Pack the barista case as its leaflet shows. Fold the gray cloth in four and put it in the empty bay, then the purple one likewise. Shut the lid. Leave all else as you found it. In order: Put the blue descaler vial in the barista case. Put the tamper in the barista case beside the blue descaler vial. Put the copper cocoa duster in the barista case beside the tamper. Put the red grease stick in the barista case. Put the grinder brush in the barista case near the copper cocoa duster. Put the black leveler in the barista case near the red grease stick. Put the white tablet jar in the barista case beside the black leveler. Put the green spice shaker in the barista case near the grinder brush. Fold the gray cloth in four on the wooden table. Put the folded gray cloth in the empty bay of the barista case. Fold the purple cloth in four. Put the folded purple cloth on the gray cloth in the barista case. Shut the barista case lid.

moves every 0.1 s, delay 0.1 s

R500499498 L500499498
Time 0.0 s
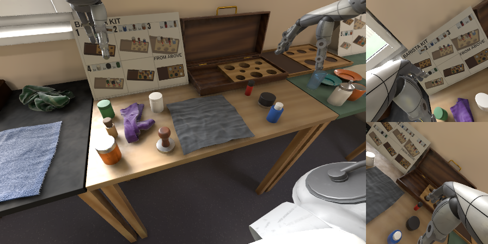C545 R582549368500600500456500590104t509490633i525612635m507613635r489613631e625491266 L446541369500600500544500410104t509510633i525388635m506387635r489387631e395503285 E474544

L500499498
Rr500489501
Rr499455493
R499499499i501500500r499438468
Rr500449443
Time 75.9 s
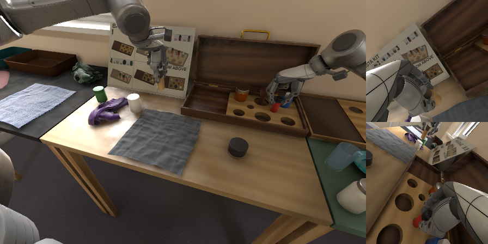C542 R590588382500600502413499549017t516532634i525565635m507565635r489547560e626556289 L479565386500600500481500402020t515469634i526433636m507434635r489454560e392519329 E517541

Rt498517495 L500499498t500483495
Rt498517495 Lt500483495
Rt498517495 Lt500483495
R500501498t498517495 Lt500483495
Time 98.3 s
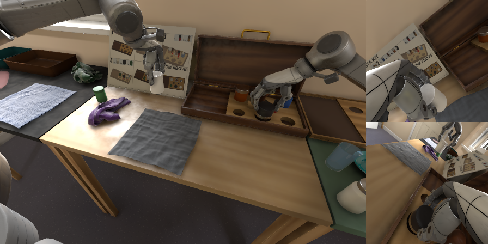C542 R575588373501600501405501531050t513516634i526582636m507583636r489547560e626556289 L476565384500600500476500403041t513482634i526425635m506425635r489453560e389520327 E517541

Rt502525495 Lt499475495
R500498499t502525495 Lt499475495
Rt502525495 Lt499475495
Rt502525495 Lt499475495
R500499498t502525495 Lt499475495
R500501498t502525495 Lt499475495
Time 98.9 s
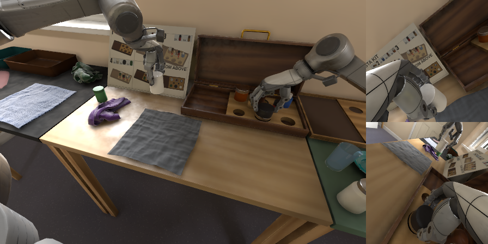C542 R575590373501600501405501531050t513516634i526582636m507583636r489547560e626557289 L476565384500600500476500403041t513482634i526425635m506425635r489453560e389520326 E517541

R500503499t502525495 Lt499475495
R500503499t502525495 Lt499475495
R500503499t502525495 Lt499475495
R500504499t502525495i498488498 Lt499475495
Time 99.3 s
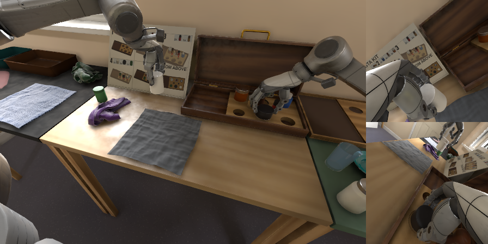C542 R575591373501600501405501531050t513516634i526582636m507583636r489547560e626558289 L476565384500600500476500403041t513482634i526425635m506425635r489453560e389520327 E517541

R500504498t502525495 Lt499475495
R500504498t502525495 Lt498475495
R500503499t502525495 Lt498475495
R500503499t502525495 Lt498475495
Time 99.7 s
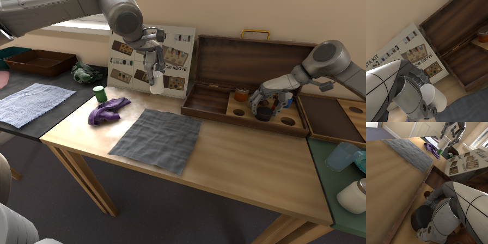C542 R575594372501600501405501531050t513516634i526582636m507583636r489547560e626559289 L476565384500600500476500403041t513482634i526425635m506425635r489453560e389520327 E517541

Rt502525495 Lt498475495
Rt502525495 Lt498475495
R500499499t502525495 Lt498475495
Rt502525495 Lt498475495m500512496
R500500499t502522496i499489498m500489497 Lt498475495
Rt501510499i499495499m500495499 Lt498475495
Rt500499500i500501500m500500501 Lt498475495
Rm500501500 Lt498475495
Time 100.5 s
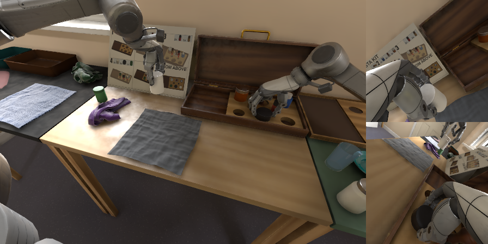C542 R575595373501600501405501531052t513515634i526582635m507583636r489547560e626560289 L476565384500600500476500403041t513482634i526425635m507425635r489453560e389520327 E517541

Ri500501500 Lt498475495
Rt500501500i500501500m500501499 Lt498475495
Rt500499500i500502500m500502500 Lt498475495
Rt499495500i500506500m500506500r500499502 Lt498475495
Rt499493500i500508500m500508500r500498505 Lt497475495
Rt499496500r500499506 Lt497475495
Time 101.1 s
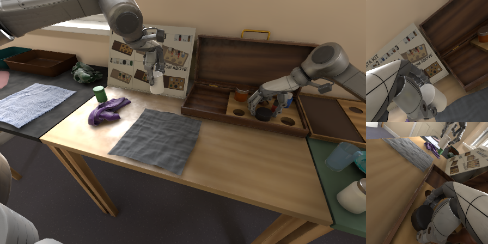C542 R575595373501600501405501531061t512511634i526588636m507588636r489546561e626560289 L476565384500600500476500403041t513482634i526425635m507425635r489453560e389520327 E517541

Rt500500499r500499506 Lt497475495
Rt500501500r500499505 Lt497475495
Rt500501500r500498504 Lt497475495
Rr500499503 Lt497475495
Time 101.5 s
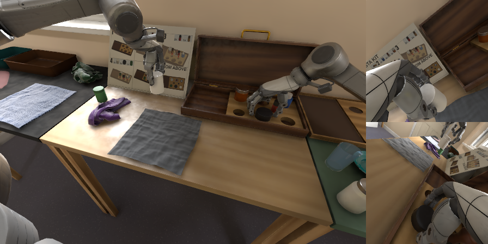C542 R575595373501600501405501531067t512509634i526592636m507593635r489544569e626560289 L476565384500600500476500403041t513482634i526425635m507425635r489453560e389520327 E517541

Lt497475495
Lt497475495
Lt497475495
R500497498 Lt497475495
R500493498 Lt497475495
R500487499 Lt497475495
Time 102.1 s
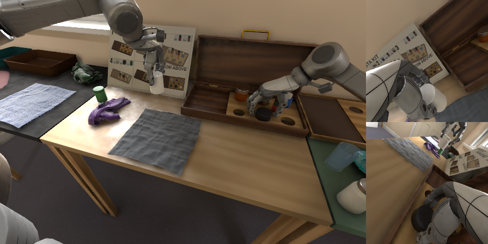C542 R575594372501600501405501531067t512509634i526592636m507593635r489544571e626560289 L476565384500600500476500403041t513482634i526425635m507425635r489453560e389520327 E517541

R500481499 Lt497475495
R500474499 Lt497475495
R500468498 Lt497475495
R501466497 Lt497475495
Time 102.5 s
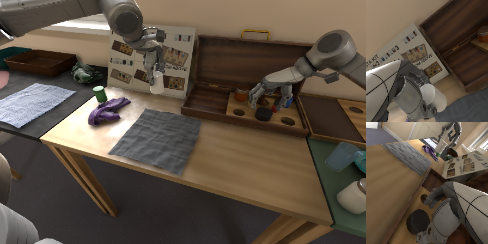C542 R575586373501600501405501531067t512509634i526592636m507593635r489544571e626556289 L476565384500600500476500403041t513482634i526425635m507425635r489453560e389520327 E517541

R503466496500501500500 Lt497475495
R507470493500502500500 L503498499t497475495
R512474488500503500500 L506499498500501500500t496475495
R520479480500506500500e515495484 L512499497500502500500t496475495e504501505
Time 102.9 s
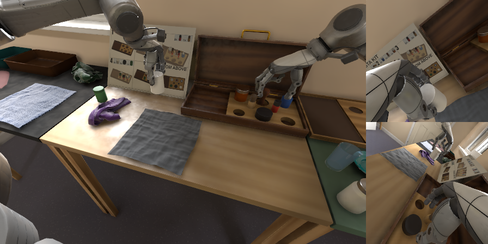C542 R577573371501600501406501533067t512509634i526592636m507593635r489544571e627549289 L477565384500600500476500403041t513482634i526425635m507425635r489453560e389520327 E517541

R528483474500508500500 L519498496500502500500t496475495e514498510
R533487470500509501500 L527498495500503500500t496475495e520498514
R534488468500509501500 L534498494500504500500t496475495e525499517
R534489467499510500500 L539499493500504500500t496475495
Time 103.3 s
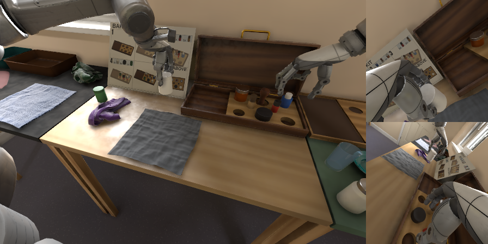C542 R589566360501600502410500544067t512509634i526592636m507593635r489544571e636547279 L486565383500600500472500404041t513482634i526425635m507425635r489453560e394520330 E517541

R534489468499510500500 L544499492501505500500t496475495m500512496
R535489468499510500500 L546499492501506500500t496475495
R535488467499510501500 L547499492500506500500t496475495
R534488467499509501500 L548499492500506500500t496475494
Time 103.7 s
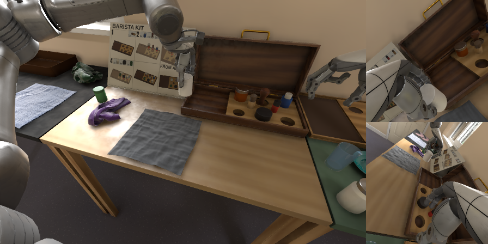C542 R604562347501600501418500557067t512509634i526592636m507593635r489544571e645544262 L504565380499600500464500407041t513482634i526425635m507425635r489453560e407519338 E517541

R533489468500509500500 L547499491500506499500t496475494
R533488469500510500500 L546499492500505499500t496475495
R533488468499510500500 L546498492501505499500t496475495
R533488468499510500500 L547499492501506500500t496475495
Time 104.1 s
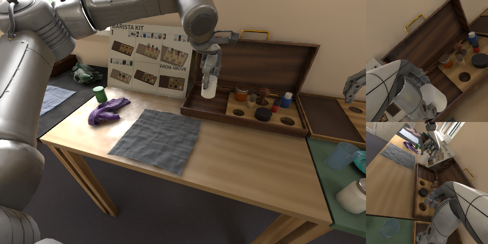C542 R618557333501600501427500568067t512509634i526592636m507593635r489544571e651540244 L525565377499600499457499410041t513482634i526425635m507425635r489453560e424519345 E517541

R532489468500510500500 L546499492500506500500t496475495
R530489471500509500500 L546499492500506499500t496475495
R527490474499508500500 L546499492501505499500t496475495
R522491478499506500500 L546499493501505499500t496475495
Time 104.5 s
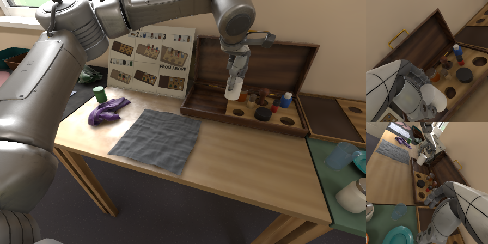C542 R632553321500600501437499578067t512509634i526592636m507593635r489544571e653535226 L545565374499600500449499414041t513482634i526425635m507425635r489453560e442520348 E517541

R517494482499505500500 L546499493500506499500t496475495
R512495487500504500500 L546499492500506499500t496475495
R507496492 L546499492501506499500t496475495
R503497495500501500500 L546498493501506499500t496475495
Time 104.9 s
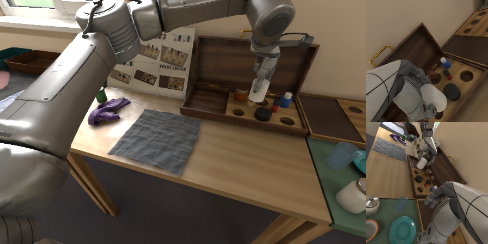C542 R639551314500600501443500582067t512509634i526592636m507593635r489544571e652531217 L565565372499600499442499418041t513482634i526425635m507425635r489453560e461521347 E517541

L546498493501505499500t496475495
L545499493501505499500t496475495
L544499492501506499500t496475495
L536502493500505499500t496475495
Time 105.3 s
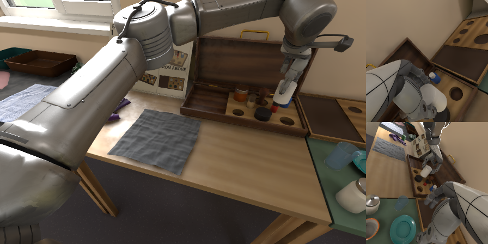C542 R640551314500600500443500582067t512509634i526592636m507593635r489544571e652531216 L585565369499600500436499423041t513482634i526425635m507425635r489453560e480522342 E517541

L527506495500503499500t496475495
L516512498501502499500t496475495
L508518498t496475495
L503522499t496475495i498511498
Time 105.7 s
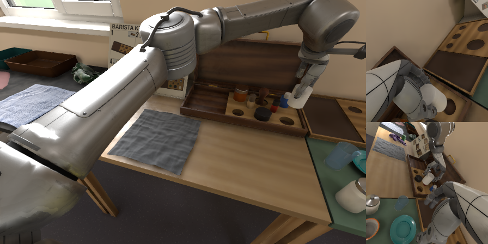C542 R640551314500600500443500582067t512509634i526592636m507593635r489544571e652531216 L596569367499600500432499426041t513482634i526425635m507425635r489453560e492525337 E517541

L500524499t495475495
L499521499t495475495
L498517499t495475494
L498514499t495475494
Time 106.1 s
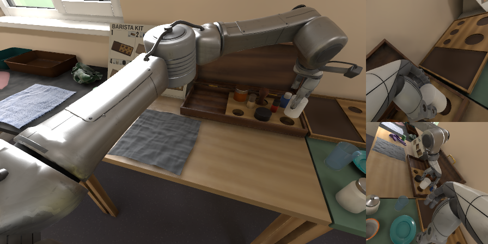C542 R640551314500600500443500582067t512509634i526592636m507593635r489544571e652531216 L597579367499600500432500426041t513482634i526425636m507425635r489453560e493530338 E517541

L498513499t495475494
L499511499t495475495i498512497
L499508499t495475495
L499504499t495475495
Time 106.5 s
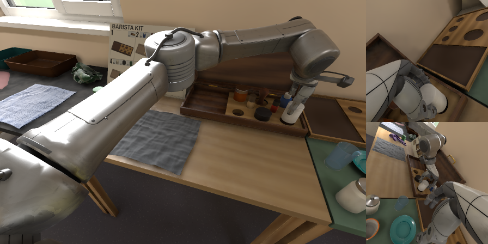C542 R640550314500600500443500582067t512509634i526592636m507593635r489544571e652531216 L597585367499600500432500426041t513482634i526425636m507425635r489453560e492533339 E517541

Lt495475494
Lt495475494
Lt495475494
Lt495475494
Lt495475494
R498499500 L498498499t495475494
R497498500 L496498499t495475494
R497498499 Lt495475494
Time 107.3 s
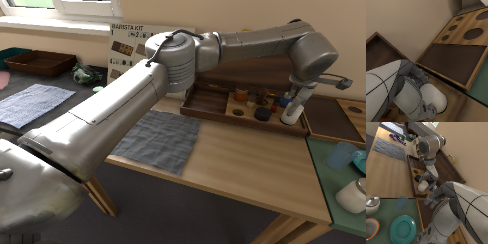C542 R640551314500600500443500582067t512509634i526592636m507593635r489544571e652531216 L597586367499600500432500426041t513482634i526425636m507425635r489453560e492534339 E517541

Lt495475494
Lt495475494
Lt495475494
L499499500t495475495
Lt494475495
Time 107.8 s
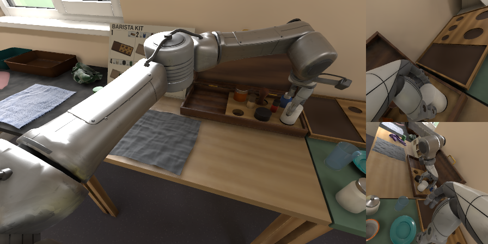C542 R639550314500600500443500582067t512509634i526592636m507593635r489544571e652531216 L596586367499600500432500426041t513482633i526425636m507425635r489453560e492534339 E517541

L499499499t494475494
L500499499t494475494i499511497
Lt494475494
L499500499t494475494
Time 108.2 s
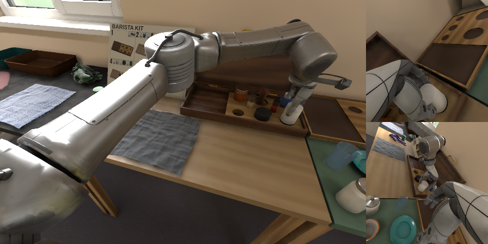C542 R639550314500600500443500582067t512509634i526592636m507593635r489544571e652531216 L597586367499600500432500426041t513482634i526425636m507425635r489453560e492534339 E517541

Lt494475495
L498501500t494475495
L498502500t494475495
L499503499t494475495
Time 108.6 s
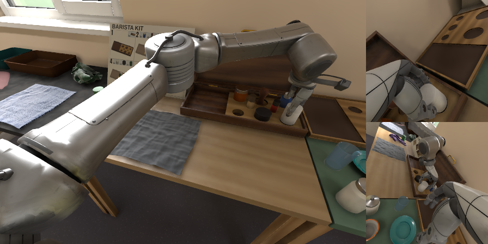C542 R639550314500600500443500582067t512509634i526592636m507593635r489544571e652531216 L596587367499600500432500426041t513482634i526425636m507425635r489453560e492534339 E517541

L499502499t494475495
Lt494475494
Lt494475494
Lt494475495
L499499499t494475495
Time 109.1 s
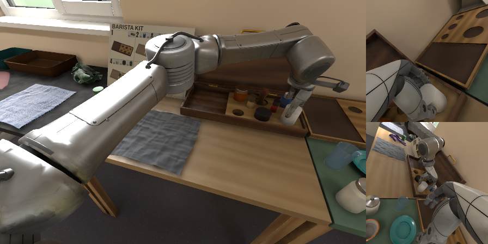C542 R639550314500600500443500582067t512509634i526592636m507593635r489544571e652531216 L597588367499600500432500426041t513482634i526425636m507425635r489453560e492535339 E517541

Lt494475495
L499501499t494475494
L498502499t494475494
L498503499t494475495
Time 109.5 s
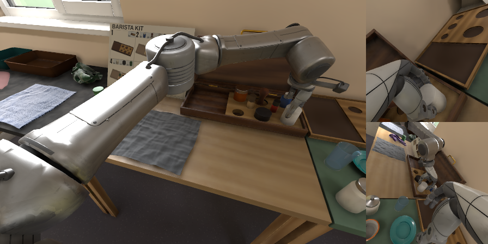C542 R639550314500600500443500582067t512509634i526592636m507593635r489544571e652531216 L597589367499600500432500426041t513483634i526425636m507425635r489453560e492535339 E517541

L498503499t494475495
L499504499t494475494
L499503499t494475494
L498503499t494475494
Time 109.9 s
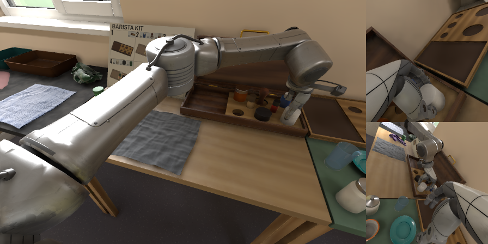C542 R639550314500600500443500582067t512509634i526592636m507593635r489544571e652531216 L597591367499600500432500426041t513483634i526425636m507425635r489453560e492536339 E517541

L498502499t494475495
Lt494475495
Lt494475495
Lt494475495
Lt494475495
Lt496483497i499507499m500507497
Lt499496500i500502500m500502500
Lt500501500i500499500m500499500
hold
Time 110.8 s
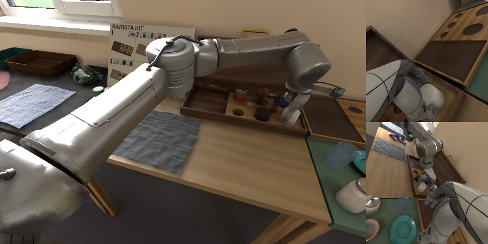C542 R639550314500600500443500582067t512509634i526592636m507593635r489544571e652531216 L597591367499600501432500426043t513484634i526425636m507425635r489453560e492537340 E517541

Li500499500m500499500
Lt500501500i500499500m500499500
Lt500503500i500496500m500496500
Lt499506500i500490500m500490500r500502504
Lt499507500i499488500m500487500r500503507
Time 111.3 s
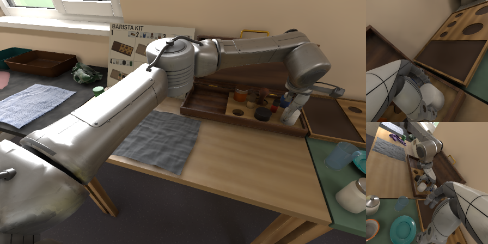C542 R639550314500600500443500582067t512509634i526592636m507593635r489544571e652531216 L596592367499600500432500426048t513486634i526422636m507423635r489453560e492537339 E517541

Lt499506500i499489500m500489500r500503507
Lt500502500r500501506
Lt500499500r500500504
Lt500498500r500500503
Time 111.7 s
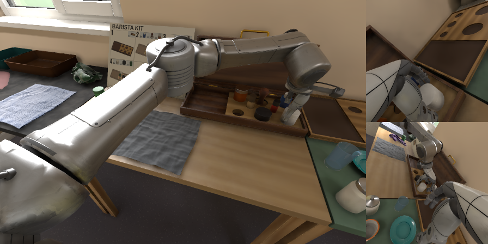C542 R639550314500600500443500582067t512509634i526592636m507593635r489544571e652531216 L596592367499600500432500426068t511493634i526409636m507409635r489456568e492537339 E517541

Lt500498500m499499500
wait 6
L499498499
L499495499
L499491499
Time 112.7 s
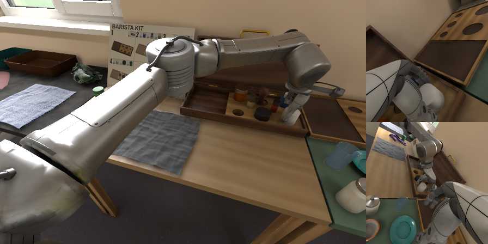C542 R639550314500600500443500582067t512509634i526592636m507593635r489544571e652531216 L596592367499600500432500426067t512491634i525408636m506408635r489456571e492537339 E517541

L498484500
L498477500
L499470499
L498466499
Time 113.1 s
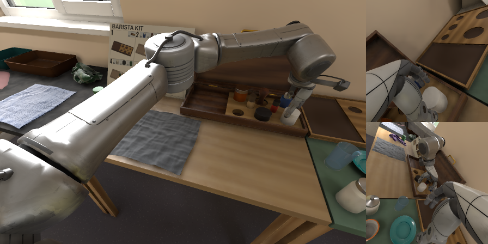C542 R639550314500600500443500582067t512509634i526592636m507593635r489544571e652531216 L596586367499600500432500426067t512491634i525408636m506408635r489456571e492534339 E517541

L494465500
L488469502500499500500
L479476504500497500500
R498499500 L469484506499496500500
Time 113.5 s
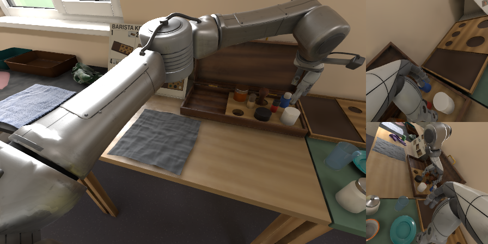C542 R639550314500600500443500582067t512509634i526592636m507593635r489544571e652531216 L594572368499600501433500426067t512491634i525408636m506408635r489456571e490526339 E517541

L458491508499495500500
L450496510500494500500
L446499511500493500500
L445500511499493501500
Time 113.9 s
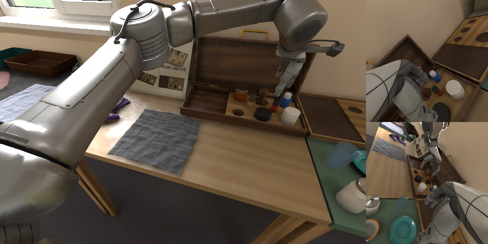C542 R639550314500600500443500582067t512509634i526592636m507593635r489544571e652531216 L579568371500600501438500421067t512491634i525408636m506408635r489456571e475522344 E517541

L446500512499493501500t500499500m500501500
L446499512500494501500
L446499511500494501500
L446499511499493501500
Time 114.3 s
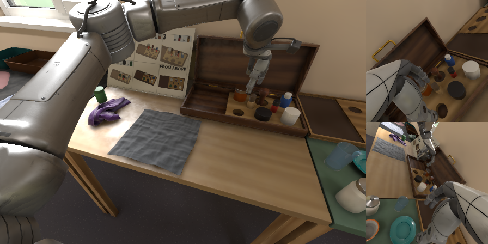C542 R639550314500600500443500582067t512509634i526592636m507593635r489544571e652531216 L556568376500600501446500416066t512490634i525408636m506408635r489456571e455520347 E517541

L446499511499493500500
L446500512500493500500
L446500512500493501500i500501500
L446499511499493501500
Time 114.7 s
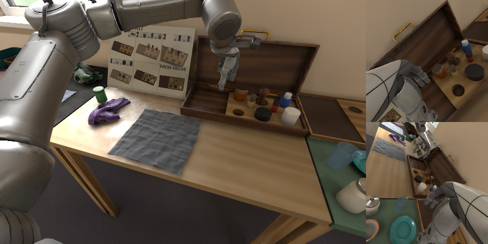C542 R639550314500600500443500582067t512509634i526592636m507593635r489544571e652531216 L534568381500600501455501411066t512490634i525408636m506408635r489456571e435520347 E517541

L447499511499493500500
L447499511500493500500
L446499511500494501500
L446499511500494501500
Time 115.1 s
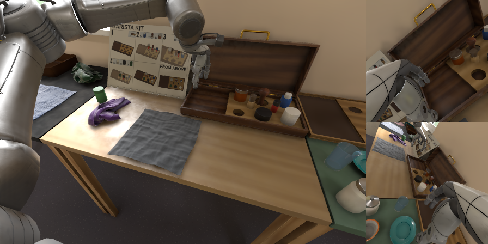C542 R640550314500600500443500582067t512509634i526592636m507593635r489544571e652531216 L512568386500600500464500407066t512490634i525409636m506408635r489456571e417520343 E517541

L447499511500493500500
L447499511500493500500
L447500511499493501500t500499500
L447499511499493500500
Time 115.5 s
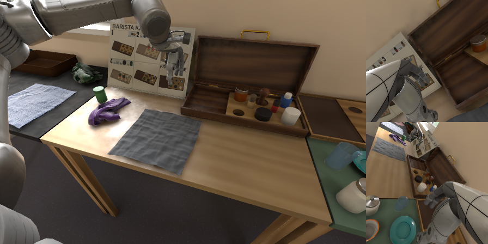C542 R640550314500600500443500582067t512509634i526592636m507593635r489544571e653531216 L490568391500600500473500404066t512490634i525409636m506408635r489456571e401521336 E517541

L447500511500493500500
L447499511501493500500
L447499511500493501500
L447499511500494500500
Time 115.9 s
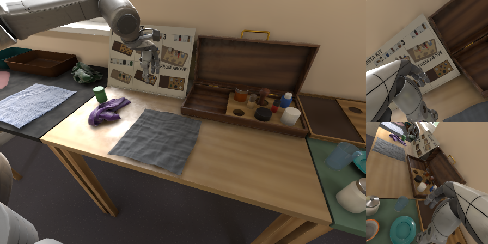C542 R640550314500600500443500582067t512509634i526592636m507593635r489544571e653531216 L467568396500600500483500401065t512490634i525409636m506408635r489456571e387522327 E517541

L447499511500494500500
L447499511500493500500
L448499511500493500500
L447499511500493501500
